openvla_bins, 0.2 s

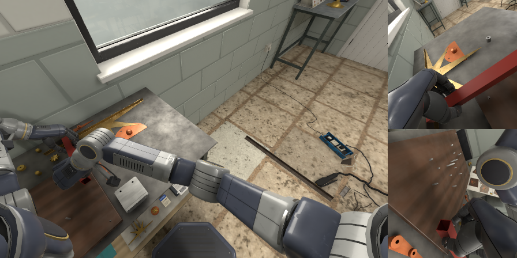R -390 164 546, -35 24 90, -71 56 -43, 13, tips 16 22 124, 16 55 126, 7 45 63, -11 43 56, -22 42 51. L -508 76 653, 12 69 71, -72 55 -42, 22, tips 15 -28 125, 21 -65 126, 4 -65 126, -13 -65 122, -28 -65 109. Base. Head 0 53. Camera 622, 0 -60 -80

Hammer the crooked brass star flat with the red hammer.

128 128 128 128 128 128 0 128 128 128 128 128 128 128 128 128 128 128 128 128 128 128 128 128 128 128 128 128 19 129 121 124 128 129 126 128 125 127 128 126 128 128 126 128 128 128 128 128 128
